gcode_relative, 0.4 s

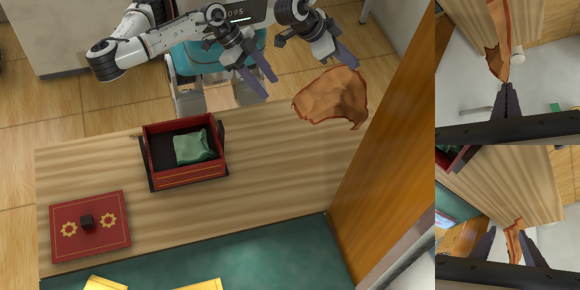R 384 27 246, 48 49 -72, -72 70 0, 56. L 475 211 381, 15 71 -69, -98 21 0, 1. Base. Camera 1152 -358 1227, -53 16 -84, 28 96 1

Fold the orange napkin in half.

T1 G91 G1 X14.7 Y8.1 Z-2.6 A0.2 B-0.1 C15.2 S35.8
T2 G91 G1 X0.0 Y0.0 Z0.0 A0.0 B0.0 C0.0 S0.0
